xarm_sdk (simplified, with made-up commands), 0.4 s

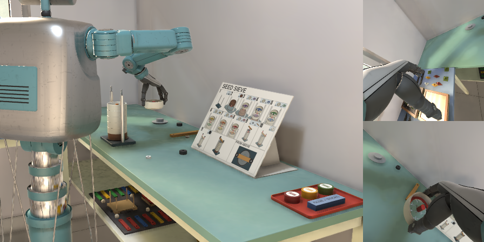R 471 -265 941, 1 0 -100, 70 -71 0, 83, tips 15 0 125, 24 99 126, 6 97 126. L 410 399 1099, 0 0 -100, -100 0 0, 96, tips 15 12 123, 24 -106 124, 7 -106 125. Base. Camera -1346 -927 1273, 94 27 -21, 28 -96 0
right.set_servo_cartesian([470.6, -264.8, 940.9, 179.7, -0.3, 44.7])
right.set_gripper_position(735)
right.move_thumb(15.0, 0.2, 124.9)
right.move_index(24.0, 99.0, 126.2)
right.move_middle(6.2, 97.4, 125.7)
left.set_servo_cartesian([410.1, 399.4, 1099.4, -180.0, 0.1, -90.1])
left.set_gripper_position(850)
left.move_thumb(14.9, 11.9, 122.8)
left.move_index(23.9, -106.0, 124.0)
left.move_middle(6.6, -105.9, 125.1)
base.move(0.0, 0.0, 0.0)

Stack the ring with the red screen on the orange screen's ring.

right.set_servo_cartesian([438.2, -179.2, 976.7, 179.9, -0.1, 44.7])
right.set_gripper_position(605)
right.move_thumb(15.2, 11.9, 125.8)
right.move_index(23.7, 94.7, 127.2)
right.move_middle(6.3, 92.5, 125.7)
left.set_servo_cartesian([410.4, 399.7, 1099.1, -180.0, 0.1, -90.1])
left.move_index(23.8, -106.0, 124.0)
left.move_middle(6.7, -106.0, 125.1)
